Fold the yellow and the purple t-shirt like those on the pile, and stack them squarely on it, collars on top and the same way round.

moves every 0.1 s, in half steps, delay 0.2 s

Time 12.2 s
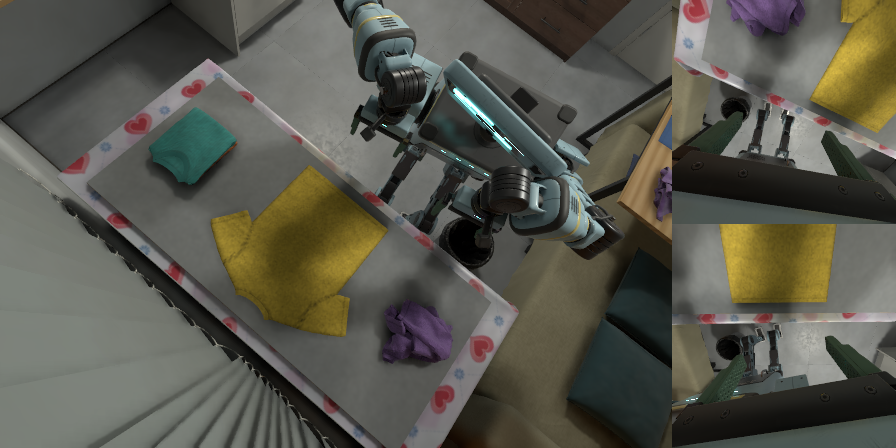C571 R560695366500600499411500545110e541658438 L609696314500600500410500544110e679672306

hold
R500496500 L500494500
R501484502e505482505 L501482502e490504492
R501468502498500501500e510464508 L501468504498500501500e485498489
R502454501e512452507 L501454502e489478499
R502446501e513450503 L501446502e496458509
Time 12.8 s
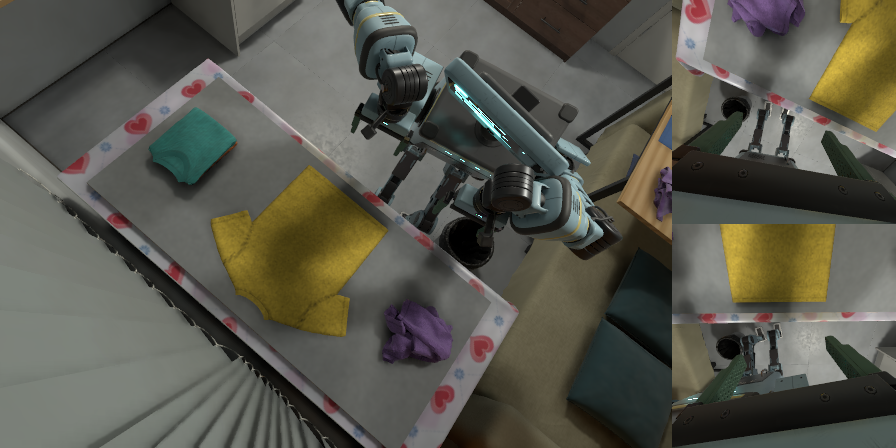C571 R560692366500600499411500545110e542657439 L609693315500600500410500544110e678672306

R501446502e511450503 L502444501e499452513
R501452502e507452504 L501452502e503456510
R501456502e508452506 L500456500e503456510
R500456500498500501500e508452506 L500458500498500501500e503456510
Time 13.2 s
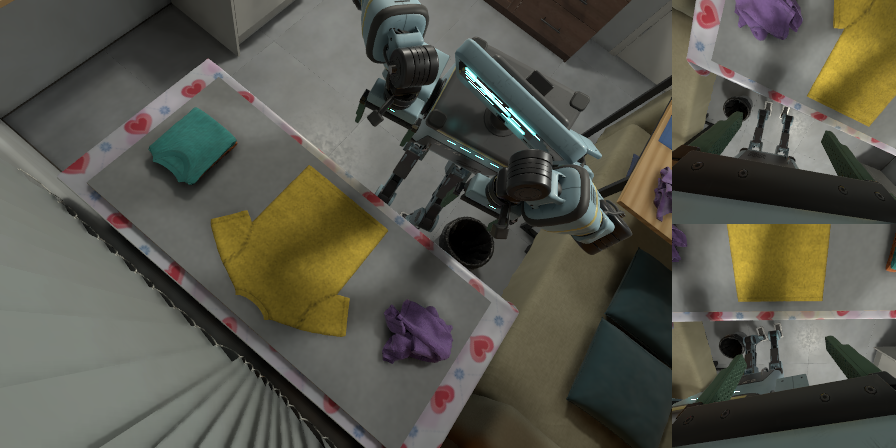C571 R561681366500600499411500545110e544646440 L610682315500600499410500544110e677665307

R500460500e508452506 L500460500e504460507
R501458502e510450506 L501458502e503458510
R500460500e509450504 L500458500e501458512
R499464498e506452500 L498464499e501462512
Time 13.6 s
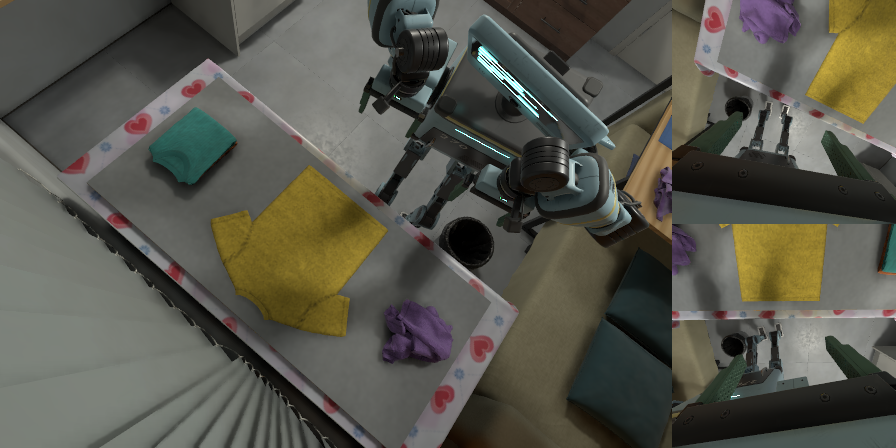C571 R561672367499600498411500545110e546636441 L610672315499600499410500544110e677655309

R497474497502500499500e506452498 L497474497502500499500e503466510
R497488495e503460495 L497490495504500499500e503478505
R497502495502500499500e498482492 L498504492
R499506496502500499500 L498508494
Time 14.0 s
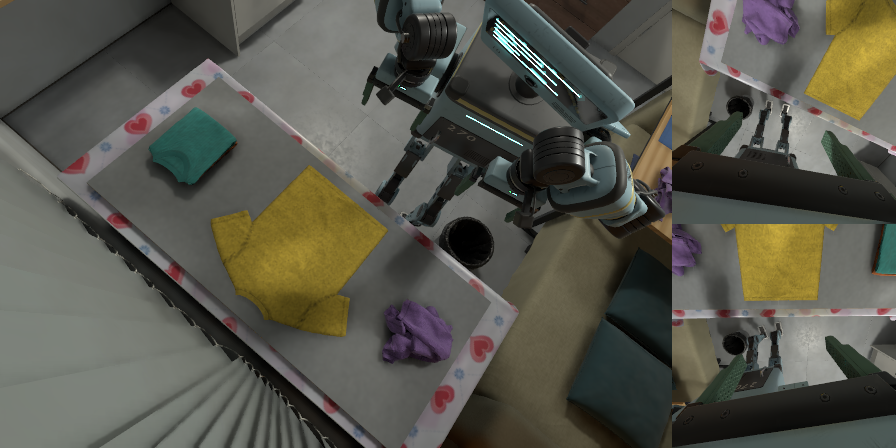C571 R561664366500600499411500545110e548625442 L610665315500600499410500544110e678647312

hold
hold
hold
hold
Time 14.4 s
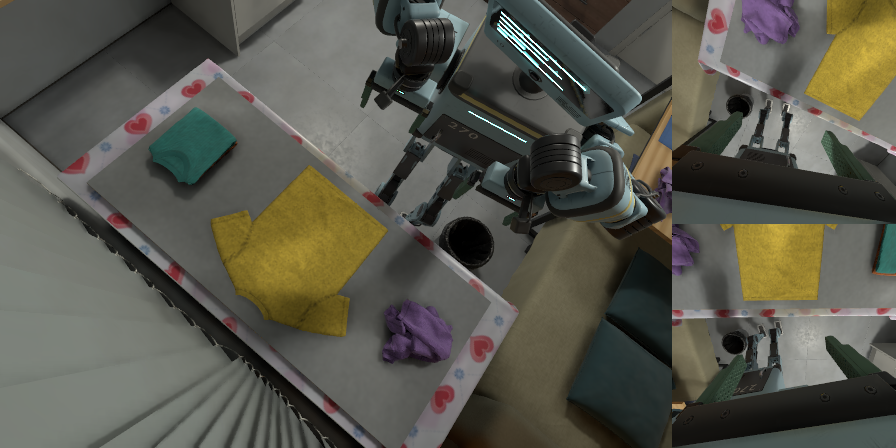C571 R560666365500600500411500545110e547623441 L609667314500600501410500544110e678647311

B500497503
B501493506
B502488509
B502484512
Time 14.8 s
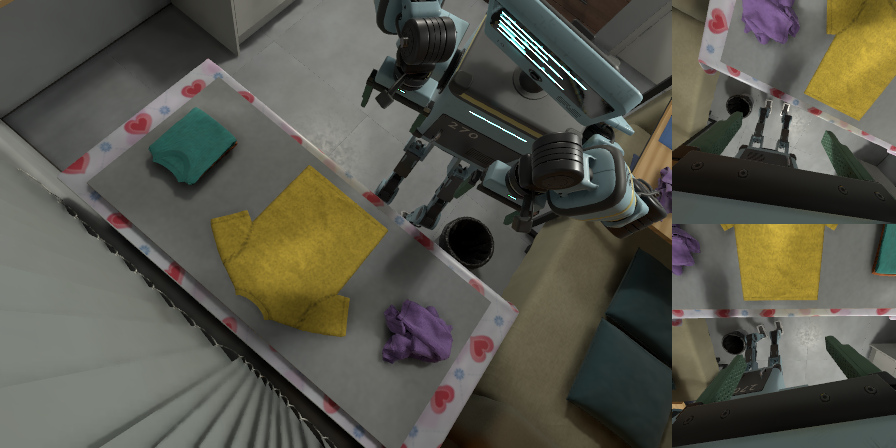C571 R560665365500600500411500545110e547623441 L610666314500600500410500543110e678646312

B503481515
B504478518
B504475521
B504472523
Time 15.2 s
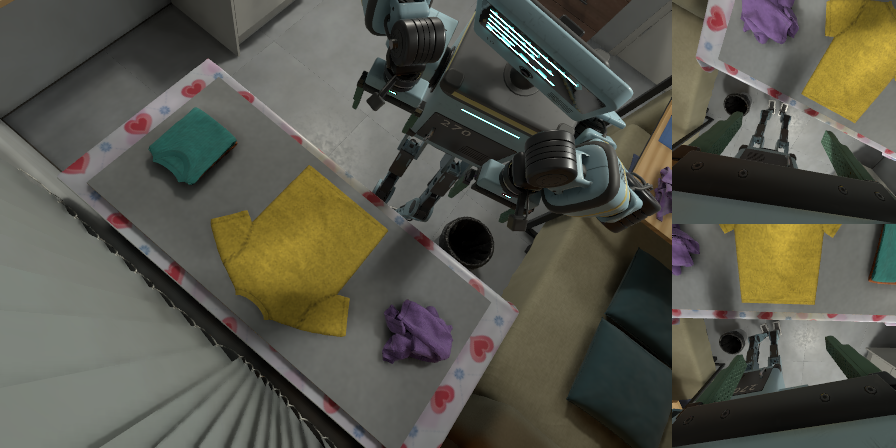C571 R555665364500600499409500541110e540623439 L606666315500600500408500540110e675646314

B505469525
B505467527
B506465529
B506463529
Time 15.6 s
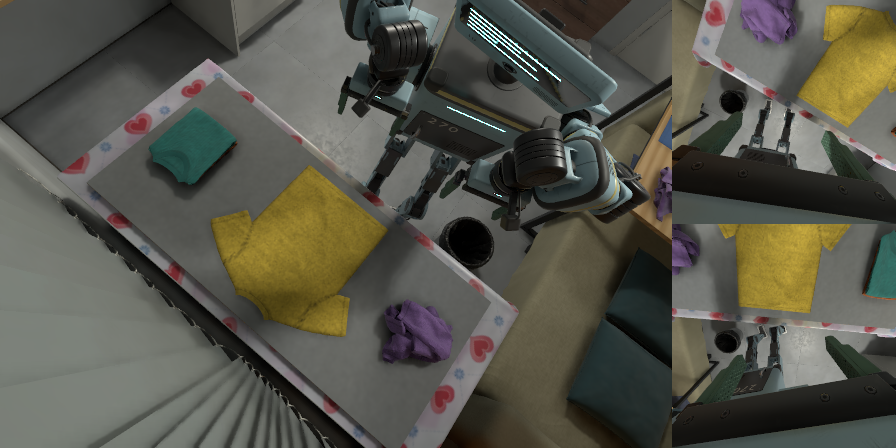C571 R547665360500600499406500535110e527623434 L601666315500600500406500533110e670646319

B506462530
B506462531
B506462532
B506462531
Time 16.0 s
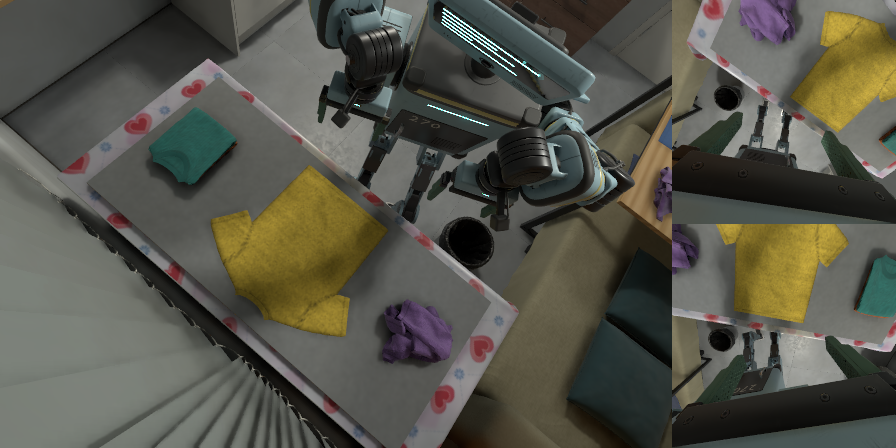C571 R536665355500600500403500526110e510623427 L595666315500600500403500525110e663646325

B506462531
B507463530
B506464529
B505466527
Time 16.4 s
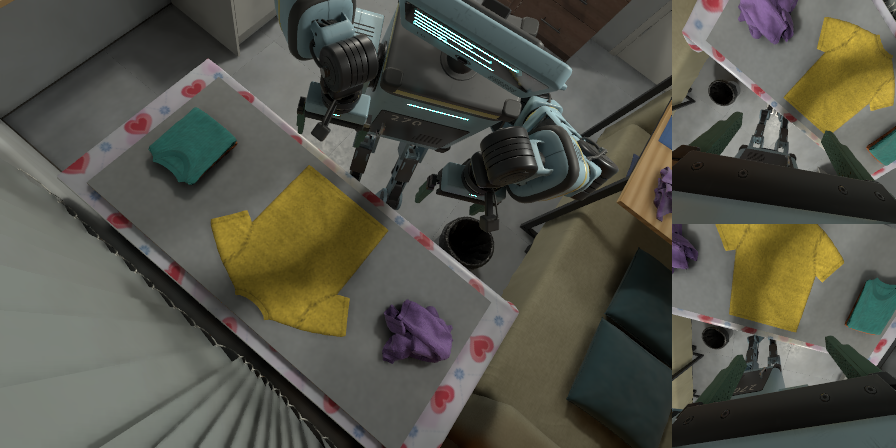C571 R526665349500600499401500517110e494623418 L588666314500600500401500516110e655646331

B505469526
B505471524
B504474521
B503477518
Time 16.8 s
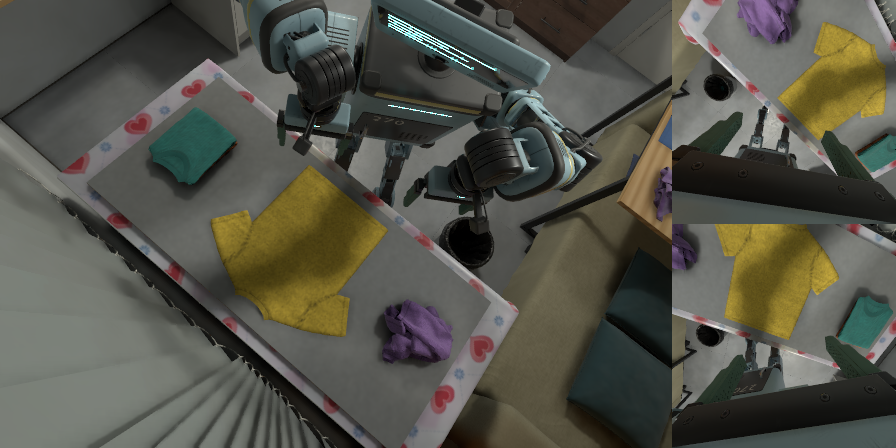C571 R518665342500600499400500509110e479623409 L582666313500600500400500507110e648646335

B503480516
B503484513
B502488510
B501491507
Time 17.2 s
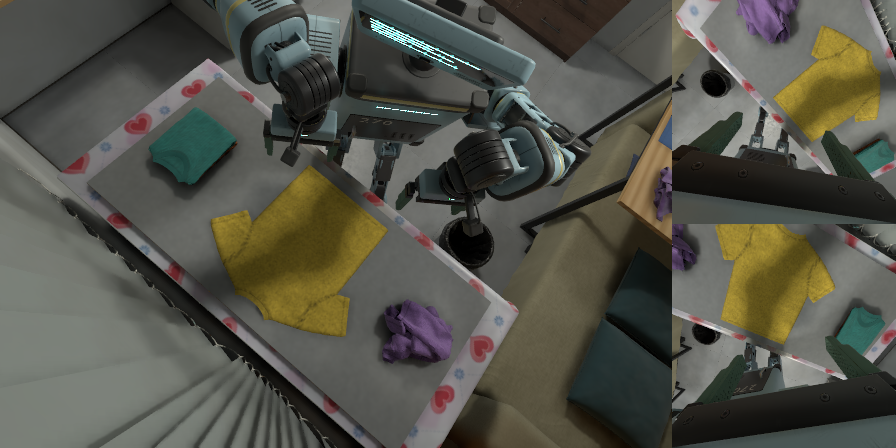C571 R512665338500600499400500504110e470623401 L578666312500600500400500502110e642646338

B500495504
hold
hold
hold
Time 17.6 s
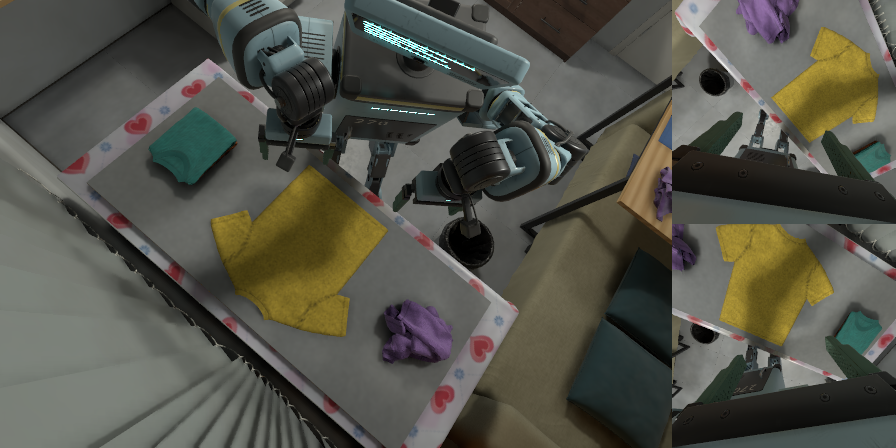C571 R510665336500600499400500502110e466623398 L577666312500600500400500500110e640646339

hold
hold
hold
hold
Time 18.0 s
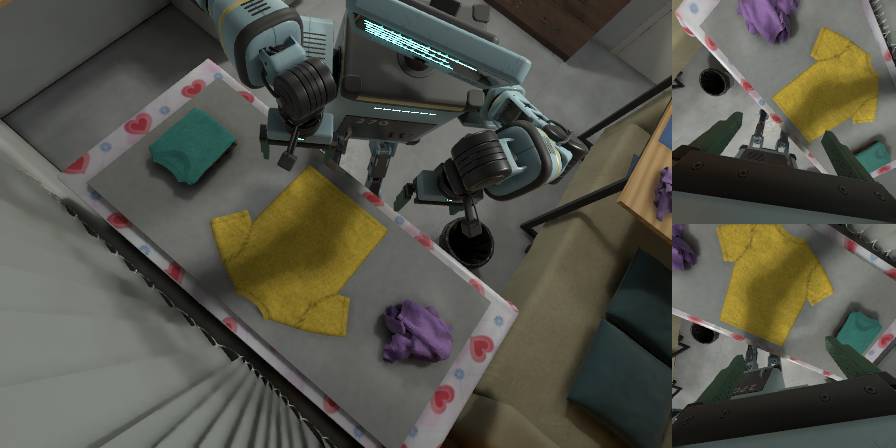C571 R511665336500600499400500502110e466623398 L577666312500600500400500500110e640646339

hold
L501520504498504501460e514502498
L503544510498510501460e531504498
L504570515498516501460e544500503
L505588519496520501460e549498506
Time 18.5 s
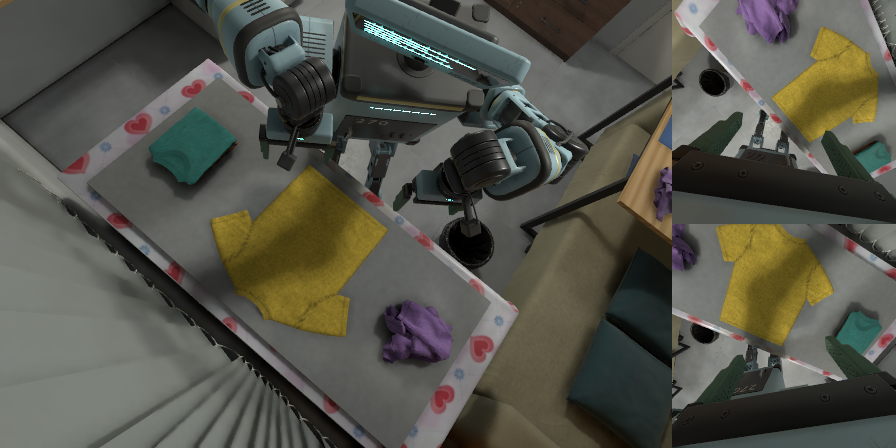C571 R511665336500600499400500502110e466623398 L577668312500600500400500501105e641646339

L506596521496522501500e548510500
L506596521497522503500e541528489
L503598520497522503500
L505600519496524501500
